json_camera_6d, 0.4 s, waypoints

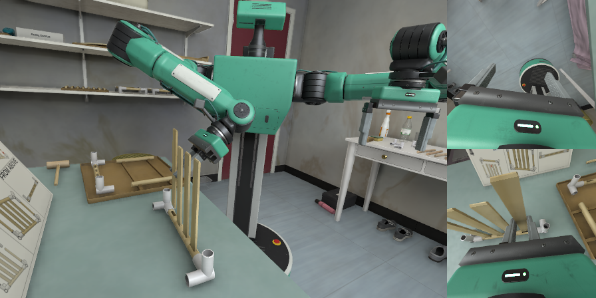R -109 54 558, -73 66 -20, -47 -26 84, 23. L 383 -15 533, -7 97 25, -98 -11 16, 110. Base. Camera 327, 7 -97 -25
{"right": {"position": [-0.109, 0.054, 0.558], "rotation": [-0.504, -0.707, -0.496, -0.469, -0.259, 0.845], "gripper": 0.023}, "left": {"position": [0.383, -0.015, 0.533], "rotation": [-0.182, 0.235, -0.955, -0.981, -0.114, 0.159], "gripper": 0.110}, "base": [0.000, 0.000, 0.000]}

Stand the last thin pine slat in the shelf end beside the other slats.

{"right": {"position": [-0.111, 0.056, 0.559], "rotation": [-0.505, -0.706, -0.496, -0.469, -0.258, 0.845], "gripper": 0.012}, "left": {"position": [0.383, -0.015, 0.533], "rotation": [-0.182, 0.234, -0.955, -0.981, -0.113, 0.159], "gripper": 0.110}, "base": [0.000, 0.000, 0.000]}
